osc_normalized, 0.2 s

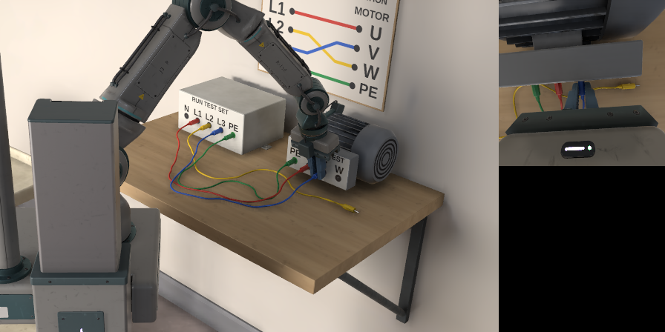R 329 -508 57, 19 -20 -96, -72 -69 0, 11. Base. Camera -1280 -163 863, 89 -10 -44, -8 -100 5

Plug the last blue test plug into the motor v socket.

[0.018, -0.024, 0.001, 0.000, 0.000, 0.000, 1.00, 0.000, 0.000, 0.000]
